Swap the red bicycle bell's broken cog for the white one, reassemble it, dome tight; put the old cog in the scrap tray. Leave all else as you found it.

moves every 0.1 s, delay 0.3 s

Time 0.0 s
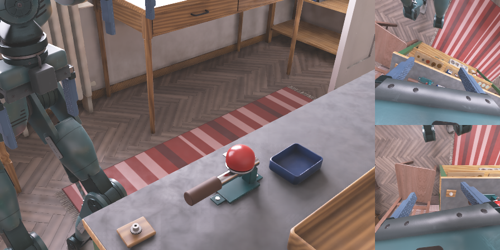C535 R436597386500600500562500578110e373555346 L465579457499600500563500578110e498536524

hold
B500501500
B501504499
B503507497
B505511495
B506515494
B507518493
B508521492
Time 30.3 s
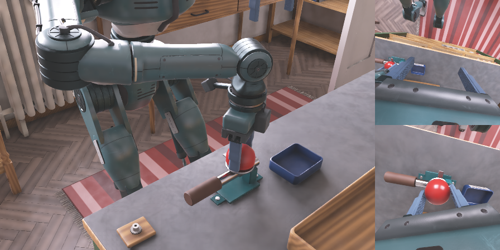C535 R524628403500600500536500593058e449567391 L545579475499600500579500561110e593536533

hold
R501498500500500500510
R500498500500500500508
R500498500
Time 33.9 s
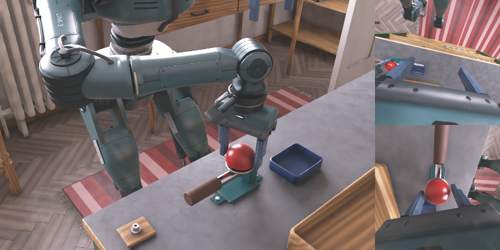C535 R524628403500600500424500565066e449576393 L545579475499600500579500561110e593536533

R500500500500502500500
hold
hold
R500500500500500500460
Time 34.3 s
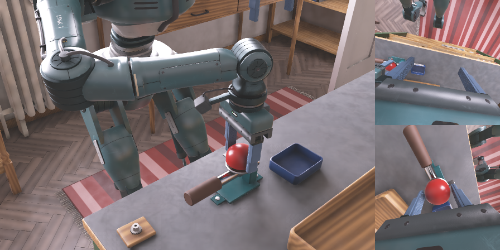C535 R524628403500600500455500589066e449577393 L545579475499600500579500561110e593536533

R500500500500500500460
R500500500500499500460
R500500500500499500460
R500500500500496500490
R500499500500478500490
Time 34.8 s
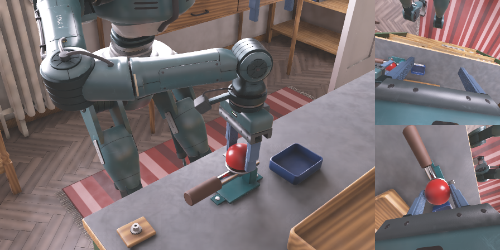C535 R524628403500600500455500589058e449577393 L545579475499600500579500561110e593536533

R500499500500457500490
R500499500500446500500
R500499500500445500500
R500499500500444500500
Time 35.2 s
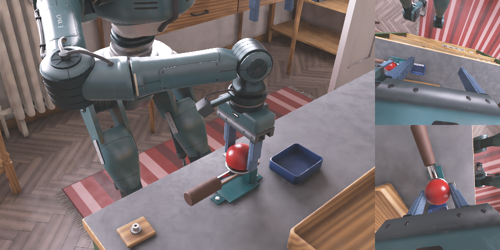C535 R524628403500600500436500577057e449577393 L545579475499600500579500561110e593536533

R500499500500445500500
R500499500500445500500
R500498500500444500500
R500498500500445500500
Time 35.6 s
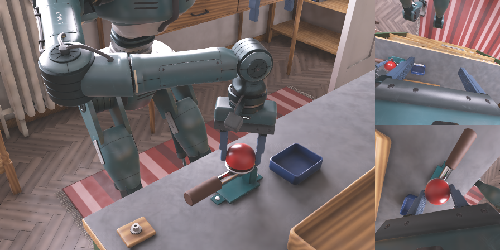C535 R524628403500600500400500506057e449575393 L545579475499600500579500561110e593536533

R500498500500445500500
R500498500500445500500
R500498500500444500500
R500498500500445500500
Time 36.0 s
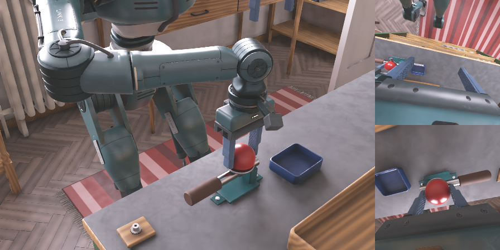C535 R524628403500600500427500431057e449573392 L546579475499600500579500561110e593536533

R500497500500445500500
R500497500500445500500
R500497500500444500500
R500497500500444500500
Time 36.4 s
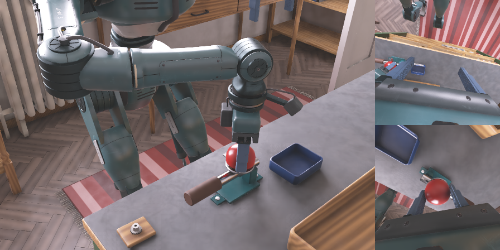C535 R524628403500600500501500400057e449571392 L546579475499600500579500561110e593536533

R500497500500445500500
R500497500500445500500
R500497500500445500500
R500496500500445500500
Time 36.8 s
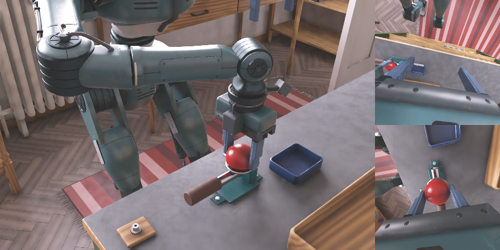C535 R524628403500600500574500433057e449569392 L546579475499600500579500561110e593536533

R500496500500444500500
R500496500500444500500
R500496500500444500500
R500496500500445500500
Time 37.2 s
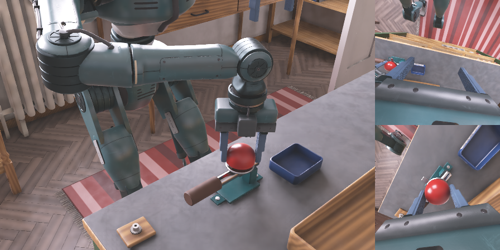C535 R524628403500600500600500508057e449568392 L546579475499600500579500561110e593536533

R500496500500445500500
R500496500500444500500
R500495500500448500500
R500495500500467500500
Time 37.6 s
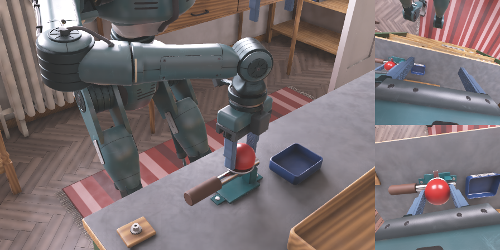C535 R524628403500600500562500578057e449567391 L546579475499600500579500561110e593536533

R500499500500488500500
hold
hold
hold
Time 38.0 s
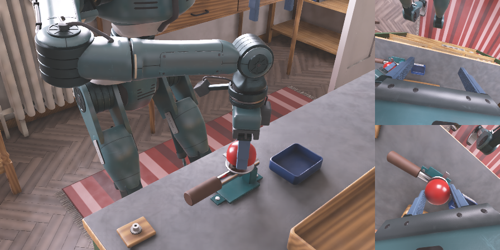C535 R524626403500600500507500600057e449566391 L545579475499600500579500561110e593536533

hold
R500488501
R500477500500502501500
R499475495500511500500
R498481491500522500500
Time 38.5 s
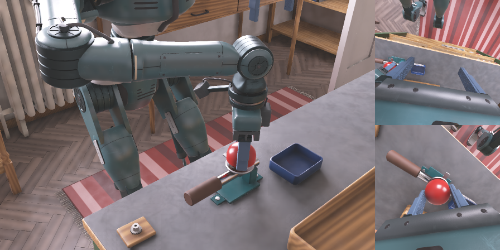C535 R524627403500600500507500600057e449566391 L545579475499600500579500561110e593536533

R498489488500530500500
R499495486500533500500e497495499
R498499486500533500500e497497499
R498499486500534500500e496499499
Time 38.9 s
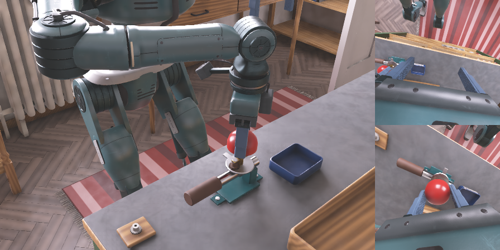C535 R524617401500600500529500596057e448562391 L545579475499600500579500561110e593536533

R498500486500534500500e497498499
R499499487500534500500e497498499
R499499487500534500500
R498499487500533500500
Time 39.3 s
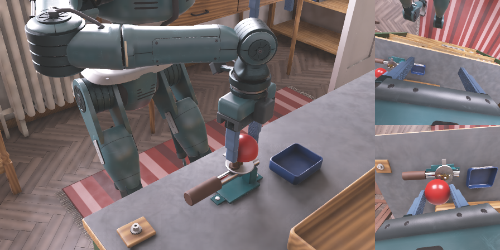C535 R523616395500600500571500570057e447561391 L545579475499600500579500561110e593536533

R498500486500534500500
R498502486500534500500
R498505486500534500500
R498508486499534500500
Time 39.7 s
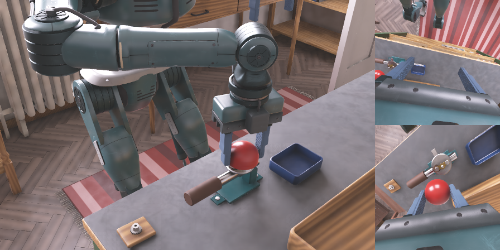C535 R522616389500600500596500527057e446560390 L545579475499600500579500561110e592537533

R498516487499533500500
R498525486500534500500
R498534486500534500500
R499541487500533500500
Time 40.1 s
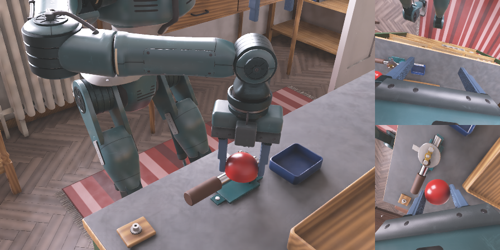C535 R521619383500600500597500476057e446561390 L545579475499600500579500561110e592537532

R499545489500529500500
R499543491499524500500
R499534494499514500500
R499522498500505500500
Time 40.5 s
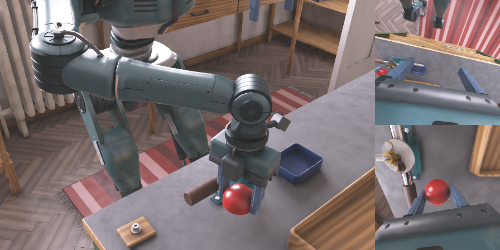C535 R521635377500600501574501433057e447568391 L545579475499600500579500561110e592537532

R500511500
hold
hold
hold
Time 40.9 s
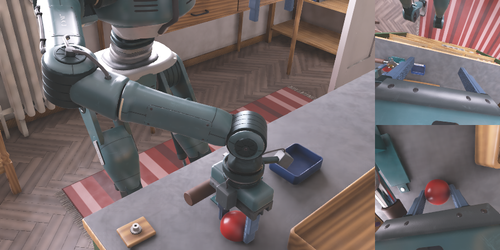C535 R520647375500600500561500421057e449575392 L545579475499600500579500561110e592537532

R500501500500500500517 L500500500500500500460
L500500500500500500460
L500500500500500500460
hold
hold
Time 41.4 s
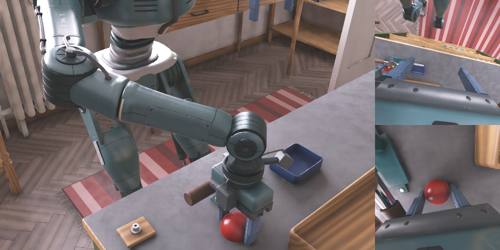C535 R520648375500600500561500421064e449576393 L545579475499600500579500561110e592537532

L500500500500500500460
L500500500500500500460
L500500500500500500460
L500500500500500500460
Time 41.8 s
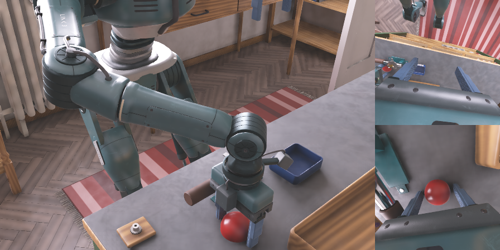C535 R520648375500600500561500421074e449576393 L545579475499600500579500561089e592537533

L500500500500500500464
hold
hold
hold
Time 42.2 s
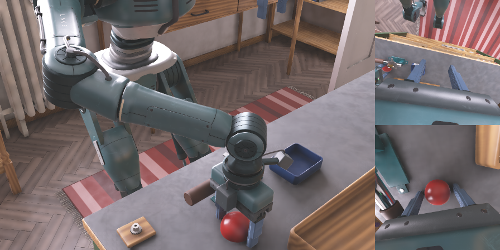C535 R520648375500600500561500421074e449576393 L545579475499600500579500561053e592537533

hold
R500496500 L498504493500496500500
R500489500 L495510482500489500500
R500482500 L491516469500481500500
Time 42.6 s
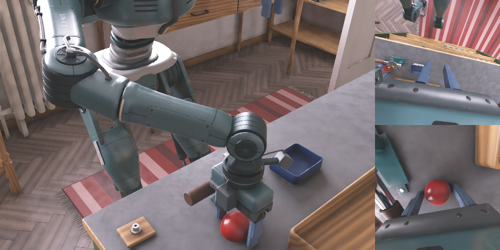C535 R520648375500600500561500421074e449576393 L545579475499600500579500561030e592537533

R500478500 L488522459500474500500
R493476495 L487525454500471500500
R481476485 L487526453500471500500e487499455
R470478477 L486526452499470500500
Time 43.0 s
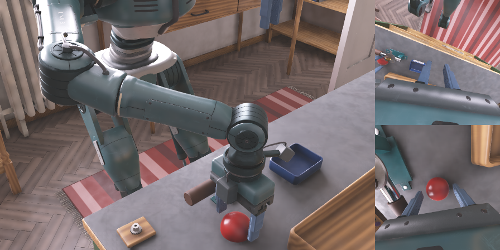C535 R520642375500600500561500421074e448574392 L543584465500600500565500576030e592536525

R461484471 L486525452499470500500
R457489467 L486525453499470500500
R457490466 L486526453499470500500
R462491470 L486527452499470500500
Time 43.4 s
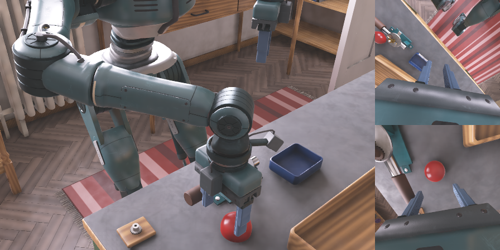C535 R511633368500600500561500421074e440569390 L536595445500600501526499596030e586536505

R471493478 L487526453500470500500
R482496487 L487525453500470500500
R492498494 L487525453499471500500
L488523458499474500500
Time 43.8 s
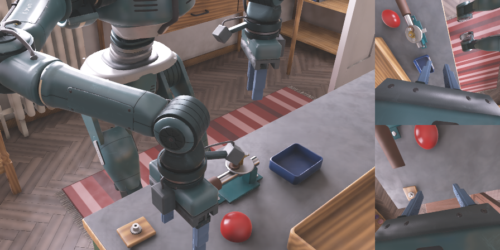C535 R494629355500600500561500421074e427566388 L530606425500600501482499598030e576541487

L491518468499479500500
L494510480499487500500
hold
hold
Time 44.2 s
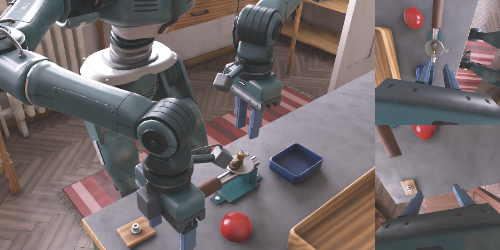C535 R490628352500600500561500421074e424566388 L525616407500600501445499584030e562548473

L501500500
hold
L499504499
L497511497
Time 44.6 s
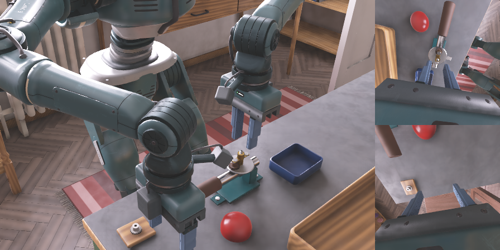C535 R490628352500600500561500421074e424566388 L524618403500600500439500579030e558550469

L496516497
L498517498
L500514499
L500511500
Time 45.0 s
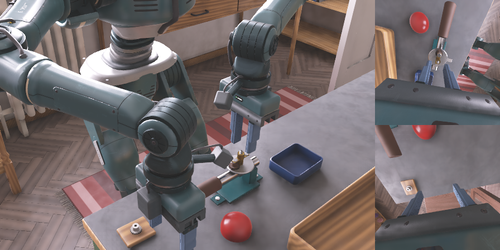C535 R490628352500600500561500421074e424566388 L523621403500600500439500579030e557552469

L500507500
hold
L500501500
hold
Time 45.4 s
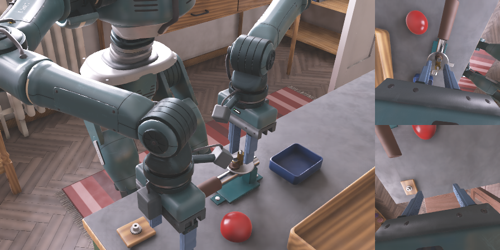C535 R490628352500600500561500421074e424566388 L523627402500600500439500579030e556555468

hold
hold
L499500501
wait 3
L500500500500500500470
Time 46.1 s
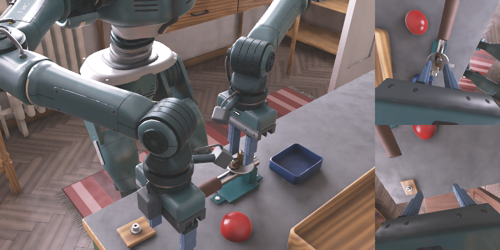C535 R490628352500600500561500421074e424566388 L522627402500600500439500579030e556556468

hold
hold
hold
hold
hold
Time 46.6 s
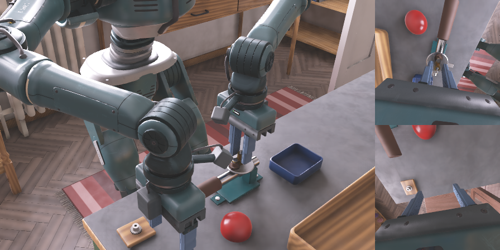C535 R490628352500600500561500421074e424566388 L522627402500600500439500579019e556556468

L500499500
L500498499
L501497499
hold
hold
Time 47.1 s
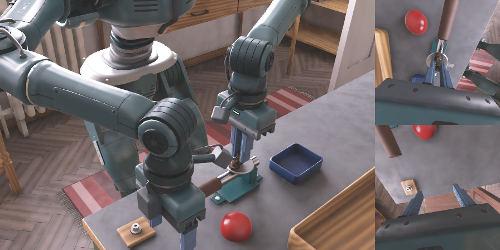C535 R490628352500600500561500421074e424566388 L522627402500600500439500579013e556556468

L500500500
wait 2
R500500500500500500460 L500492500e499492500
R500500500500500500460 L500483500
R500500500500500500460 L500476500
R501499502500500500460 L502475502
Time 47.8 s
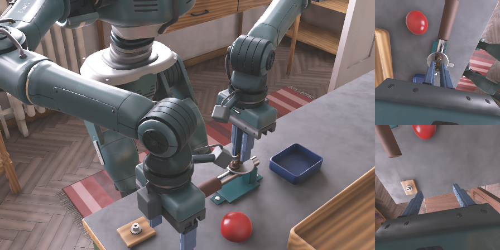C535 R490628352500600500561500421074e424566388 L523626402500600500439500579013e556555468

R507497511500500500468 L511477512
R514494522 L523482523
R522492534 L533490532
R526490542 L538496537
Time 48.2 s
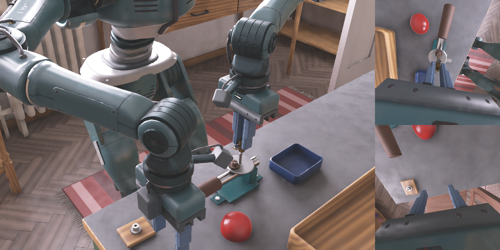C535 R491628353500600500561500421047e424566388 L523618403500600500439500579013e557550469

R527489544 L539500540
R528489544 L539501540
R528489545e521493501 L539501539e529496541
R528489545 L540501540e526495544
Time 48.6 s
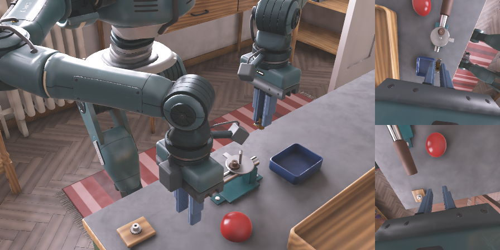C535 R499625366500600500561500421024e427565388 L536613415499600500439500579013e571545481

R528492544 L539500540
R527496543 L539500540
R521499534 L539500539
R514501524 L539500539
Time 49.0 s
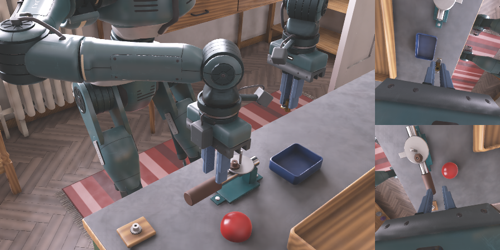C535 R511620385500600500561500421024e435563388 L553613432499600500439500579013e585543499

R507501512 L539500539
R503501504 L537501538e506503544
L530501531
L521500521
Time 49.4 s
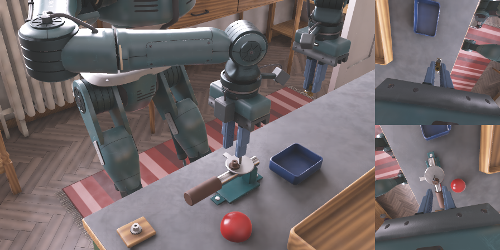C535 R520619400500600500561500421024e445563390 L570613449499600500439500579013e593545520

L511500511
hold
L500500500500500499500
hold
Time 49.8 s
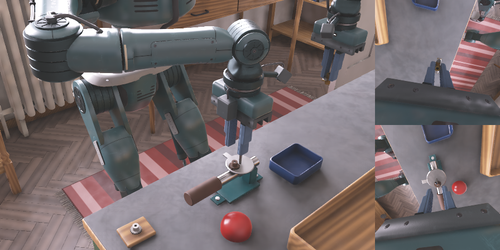C535 R521619401500600500561500421024e446563390 L583613462499600500439500579013e595546535

hold
R500507500
R500515500500499500500
R500519500
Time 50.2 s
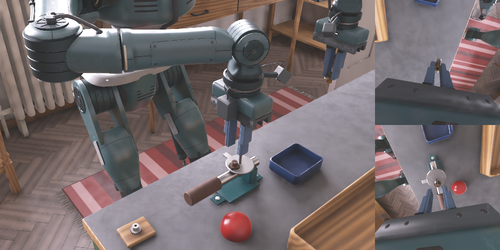C535 R521619401500600500561500421024e446563390 L584613463500600500439500579013e595546536

R500519500
R499515500
R500510500
R500505500
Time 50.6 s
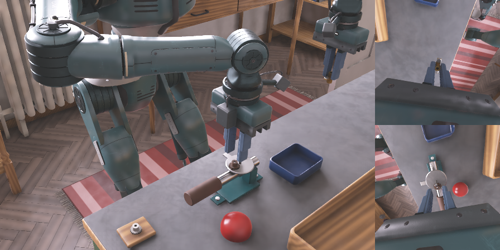C535 R521624401500600500562500421024e446565390 L584613463500600500439500579013e595546536

R500502500
hold
hold
R500500500500500500476
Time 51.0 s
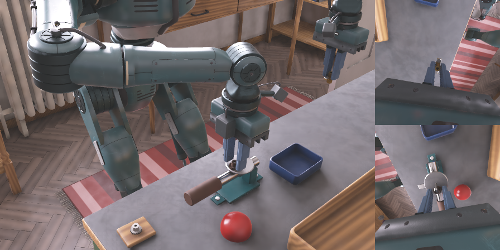C535 R521629401500600500562500421024e446568391 L584613463500600500439500579013e595546536

hold
hold
hold
hold
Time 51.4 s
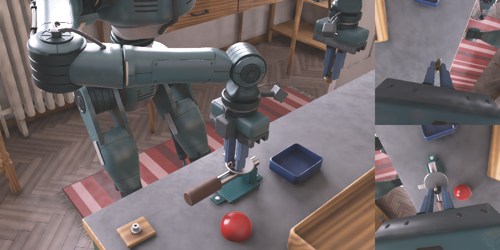C535 R521629401500600500562500421015e446568391 L584613463500600500439500579013e595546536

hold
R500495500
R500487500
R500480500
R500476500
R508476504
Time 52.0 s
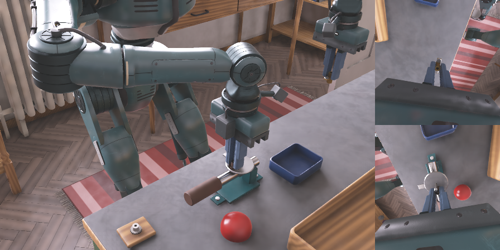C535 R521628401500600500562500421011e446567391 L584613463500600500439500579013e595546536

R522478510
R535486517 L501500500
R544498522
R545513522
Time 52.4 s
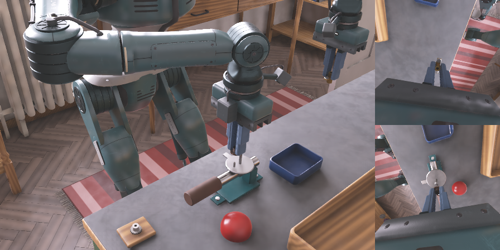C535 R522619401500600500562500421011e447563390 L584613463500600500439500579013e595546536

R543526521
R539534519
R537537518
R531534515
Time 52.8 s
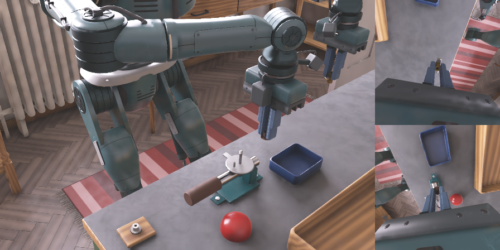C535 R539617410499600500562501421011e465562397 L584613463500600500439500579013e595546536

R524527512
R515517507
hold
hold
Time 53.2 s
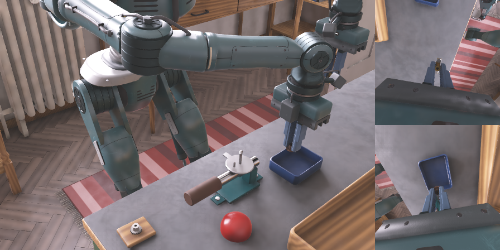C535 R555632417499600500562501421011e480570409 L584613463500600500439500579013e595546536

R500500500
hold
R501504500
R500512500
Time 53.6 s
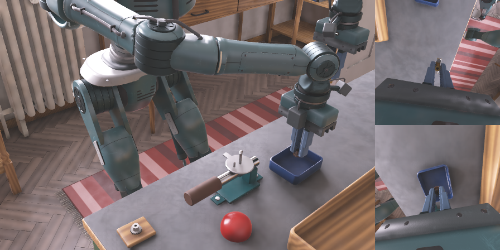C535 R558636419500600500562500421011e484572413 L584613462500600500439500579013e595546536

R500518500
R500519500
R500516500
R500513500
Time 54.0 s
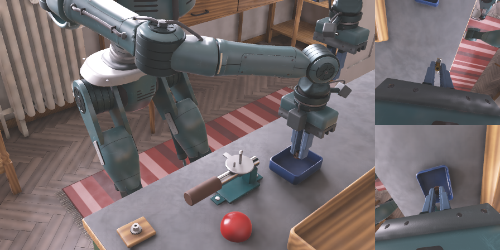C535 R559638419500600500562500421011e484573414 L584613463500600500439500579013e595546536

R500508500
hold
L500500500
hold
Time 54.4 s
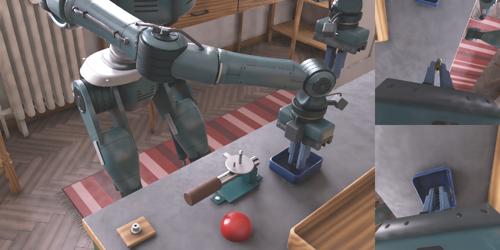C535 R559645419500600500562500421011e485577415 L584613463500600500439500579013e595546536

hold
R500503500500500500513
hold
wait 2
R500494500
